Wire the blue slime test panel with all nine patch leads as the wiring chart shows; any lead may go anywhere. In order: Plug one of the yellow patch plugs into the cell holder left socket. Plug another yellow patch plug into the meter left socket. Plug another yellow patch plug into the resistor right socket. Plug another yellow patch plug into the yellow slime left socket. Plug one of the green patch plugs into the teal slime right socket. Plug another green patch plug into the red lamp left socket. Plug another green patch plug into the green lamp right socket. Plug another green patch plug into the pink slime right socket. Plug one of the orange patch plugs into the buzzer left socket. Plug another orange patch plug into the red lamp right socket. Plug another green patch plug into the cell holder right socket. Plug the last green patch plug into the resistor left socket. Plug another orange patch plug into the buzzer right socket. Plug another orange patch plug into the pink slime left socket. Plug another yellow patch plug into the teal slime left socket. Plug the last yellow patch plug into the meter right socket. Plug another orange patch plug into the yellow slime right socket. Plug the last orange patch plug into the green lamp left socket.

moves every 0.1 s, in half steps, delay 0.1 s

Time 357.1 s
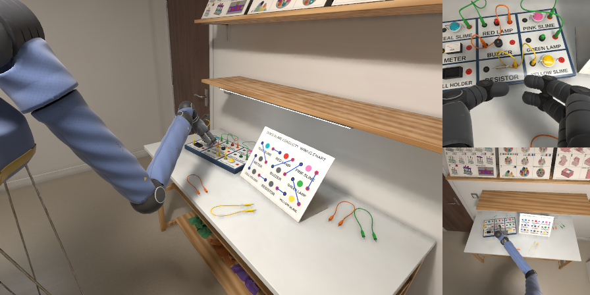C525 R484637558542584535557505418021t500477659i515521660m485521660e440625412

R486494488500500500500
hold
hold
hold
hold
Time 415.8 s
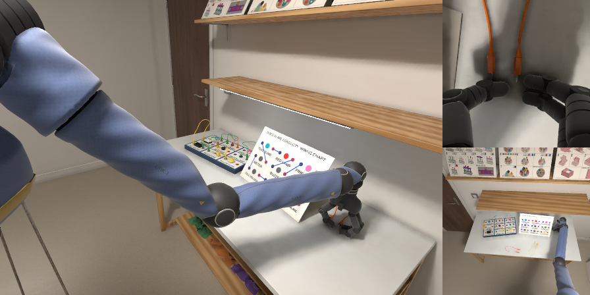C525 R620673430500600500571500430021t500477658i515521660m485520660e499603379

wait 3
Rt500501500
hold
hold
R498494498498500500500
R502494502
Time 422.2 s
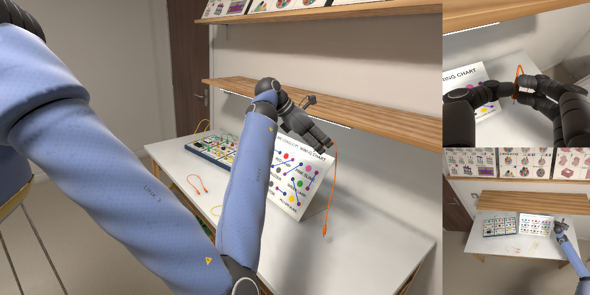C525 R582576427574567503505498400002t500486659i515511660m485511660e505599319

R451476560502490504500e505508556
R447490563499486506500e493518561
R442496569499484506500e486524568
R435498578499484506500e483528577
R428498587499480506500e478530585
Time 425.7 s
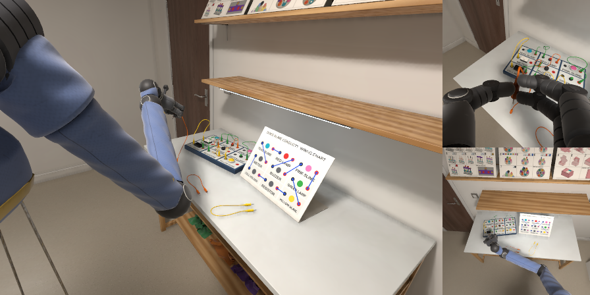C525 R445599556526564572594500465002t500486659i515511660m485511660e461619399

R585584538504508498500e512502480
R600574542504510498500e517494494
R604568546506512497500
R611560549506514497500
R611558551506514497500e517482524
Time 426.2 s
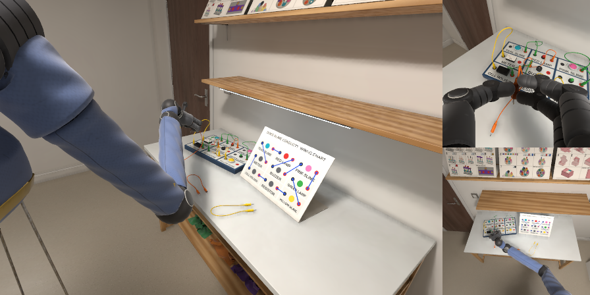C525 R467618567532563571591500459002t500486659i515511660m485511660e465618398

R613556551507514495500e519478528
R613556551507514495500e516476534
R611558549508514497500e509474539
R606560548508512497500e503472546
R598558543506510497500e498472549
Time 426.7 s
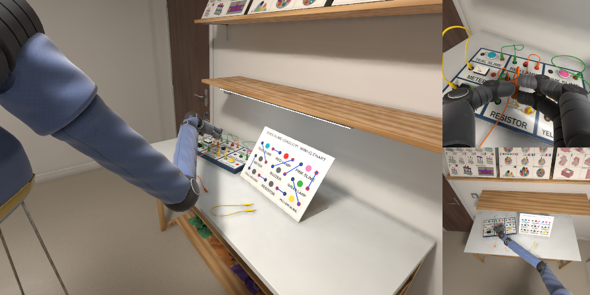C525 R500636583543558569585500447002t500486659i515511660m485511660e469611408

R587558538506510497500e494472551
R570552530
R553544522502504498500
R536530514
R521522506
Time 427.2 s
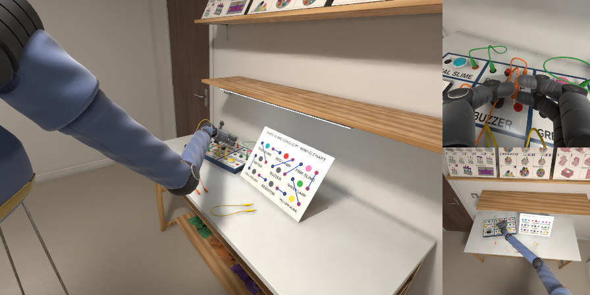C525 R519651593548555568582500442002t500486659i515511660m485511660e468605419

R508510501
R502502498
hold
hold
hold
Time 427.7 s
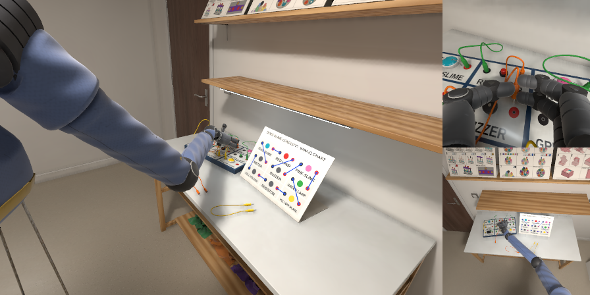C525 R521653594548555568582500442002t500486659i515511660m485511660e468605420

R500498496
R499508494
R499518492
R497516492502500500500
R497512492
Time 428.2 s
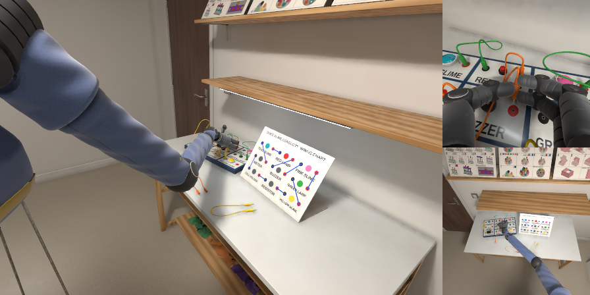C525 R521656593548555568582500442002t500486659i515511660m485511660e467605419

R495508493
R493506493
R491504491e500498504
R491508489e502498502
R495504491
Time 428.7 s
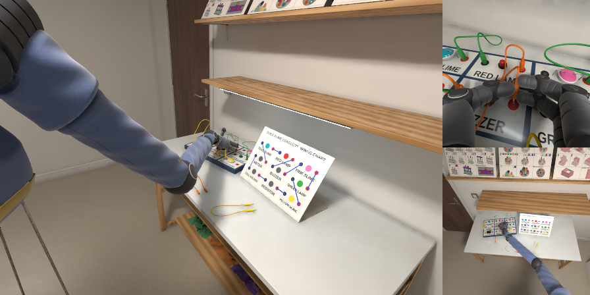C525 R520659591548554569581500442002t500486659i515511660m485511660e467606418

R495500493
R493498493498500498500
R491496491
R488494487498500496500i500495497m500495498
R488494485496500497500
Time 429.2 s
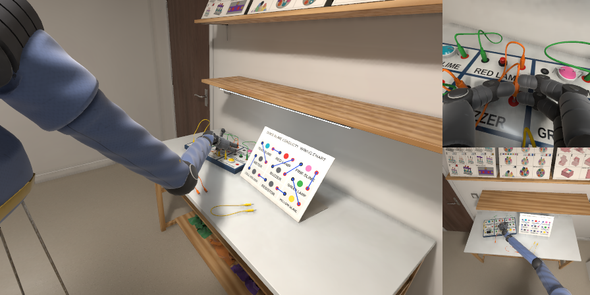C525 R519659590549554568581499442003t500486659i515511660m485511660e467607417

R486494486492500499500
R486496484486500502500
R486496484479502507500
R488496485473502511500
R495496491468502520500
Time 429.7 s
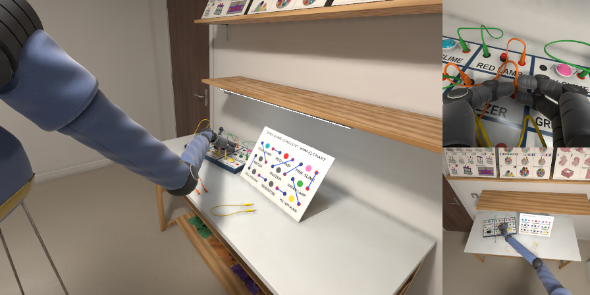C525 R517658588549561563581494442001t500486660i515510659m485508659e467606417

R500494496463504531500
R502492500460504535500
R500492498460502537500
R500494498464500533500
R500496498467500530500
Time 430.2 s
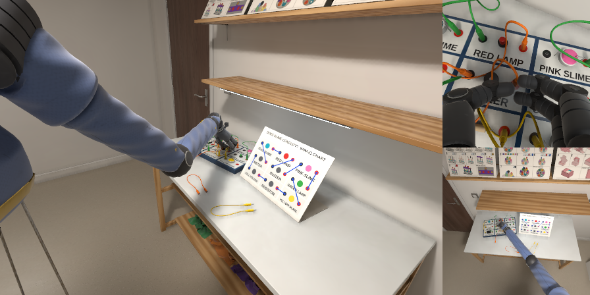C525 R516658586527589535581498442000t500486659i515511659m485507658e460592439

R498500498475500523500
R496508497485500512500
R497512492
R499514490
R501514494
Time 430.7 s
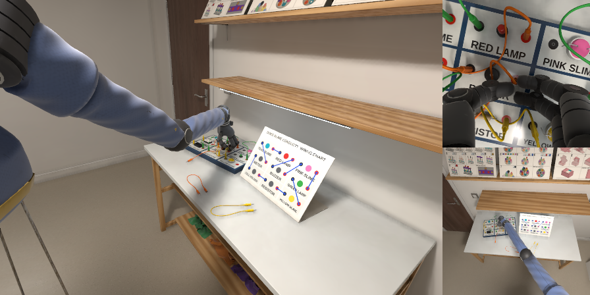C525 R515659586515596522582500442000t500486659i515510657m485507658e460582449

R502514498
R504510500
R504508502
R502508502
R500508502
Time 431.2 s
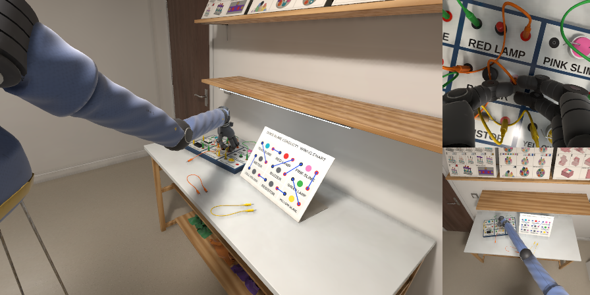C525 R516660586515597522582500442001t500485659i515510656m485507658e460580450

R498508500
R498510498
R500510496
hold
hold
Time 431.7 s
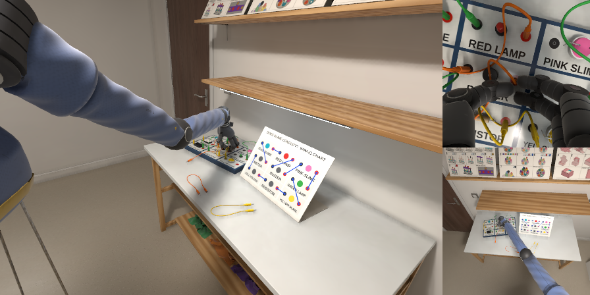C525 R516660586515596522582500442001t500485659i515510656m485507658e460580450

R500506498t500504498i500498501
R500502498t500501500i500499500
R500500498t500498500i500501500m500502500
R500496498t500497500i500503500m500503500
Rt500495500i500504501m500505500
R498490496t500493500i500510503m500511501
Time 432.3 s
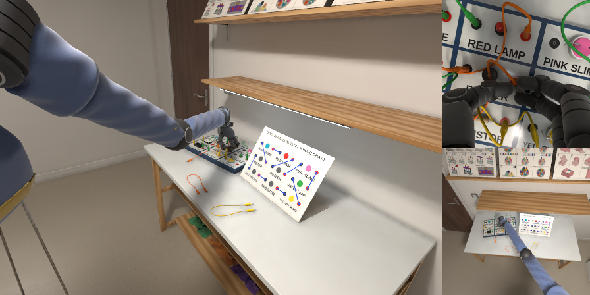C525 R516660586515597521582500442005t500482659i515511655m485509658e460581449

R495486493i500513504m500511501
R492478487i500509504
R485466480i500503502m500505501
R481454472
R471436463502502500500
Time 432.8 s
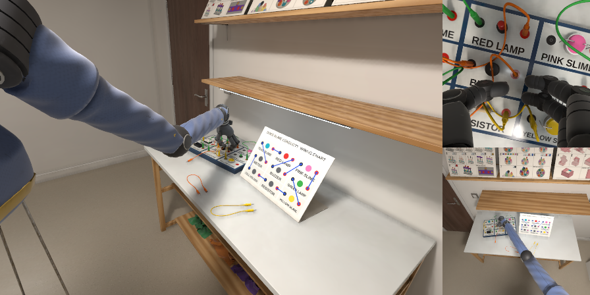C525 R514656583515596522582500442022t500477659i515522659m485520660e459586446

R464420454504502498500t500501500i500499501
R453414445508500497500
R446414438509500495500
R439422427513502494500
R434432419515502492500
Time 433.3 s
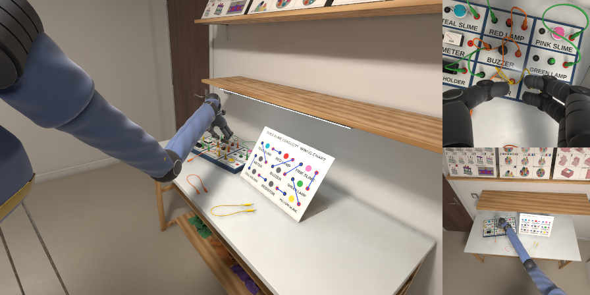C525 R501633567519593530581503441021t500478659i515521660m485521660e449607427

R436444417513502492500
R442454422511504495500
R456468439510502497500
R471480459506500497500
R485488480
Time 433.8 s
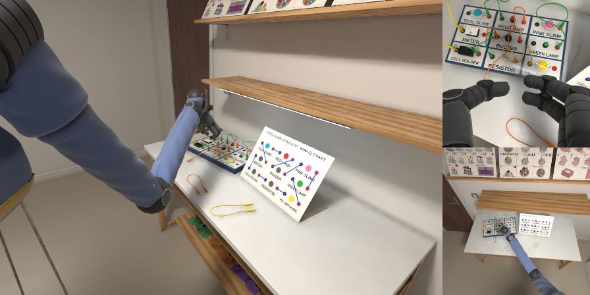C525 R488623550524588540580505440021t500478659i515521660m485521660e445621409

hold
R498496498
hold
hold
B502502499
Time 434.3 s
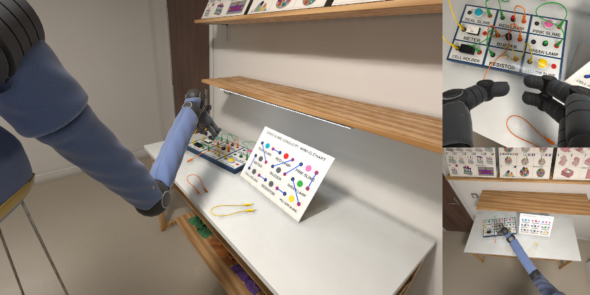C525 R487622549524589540580505440021t500478659i515521660m485521660e445621408

B506505498
B511509496
B517514494
B522518492
B526521490
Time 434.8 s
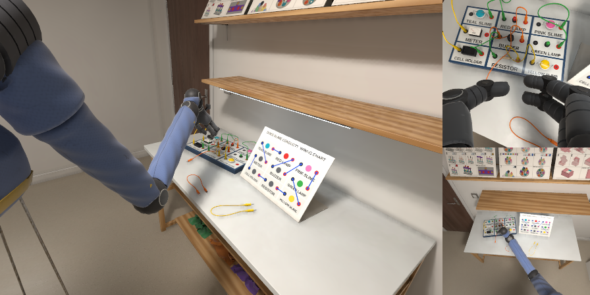C525 R485622553525589539579505439021t500478659i515521660m485521660e442621412

B530525489
B535528487
B539531485
B542535484
B545538484
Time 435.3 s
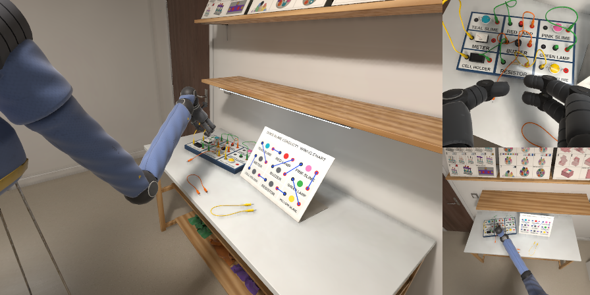C525 R480622563526589538576505436021t500478659i515521660m485521660e431621424

B549539482
B551541481
B553543481
B555544480
B556545479
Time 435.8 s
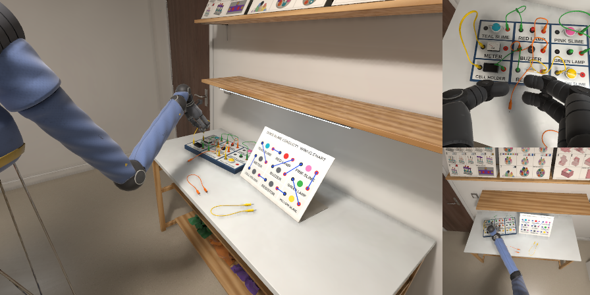C525 R472622582529589536571505430021t500478659i515521660m485521660e411621448

B556546479
B556546480
B556545480
B556544480
B554543480
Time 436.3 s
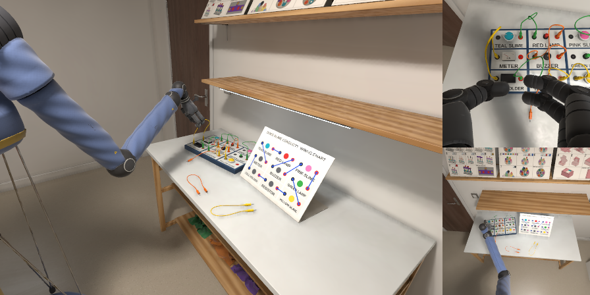C525 R466622599532589534566505425021t500478659i515521660m485521660e397621467

B552542480
B550541481
B547539483
B544536484
B541533485
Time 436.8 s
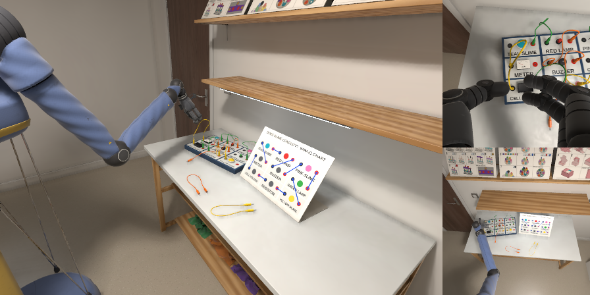C525 R462622617534589531560505420021t500478659i515521660m485521660e381621494

B538530486
B533527488
B528524489
B524520491
B520516493
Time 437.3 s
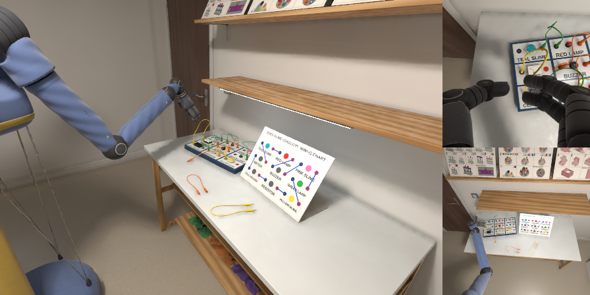C525 R460622628536589530557505418021t500478659i515521660m485521660e374621508

B515512495
B509508496
hold
hold
hold
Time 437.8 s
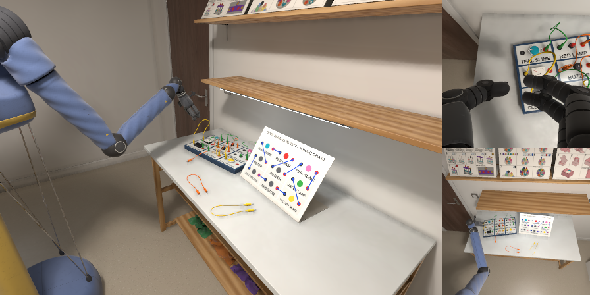C525 R459622631536589529556505417021t500478659i515521660m485521660e372621512

hold
hold
hold
hold
hold
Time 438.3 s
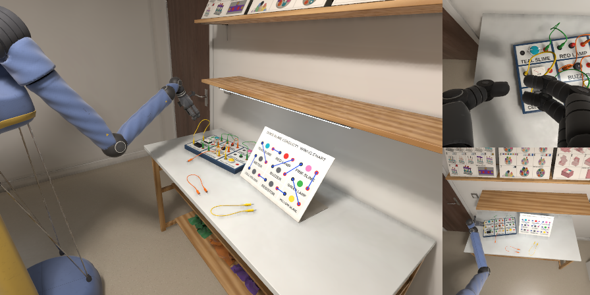C525 R459622631536589529556505417021t500478659i515521660m485521660e372621512

R496496482
R494500464498500498500
R495506440496500497500
R498510418496502497500
R502518395498504496500
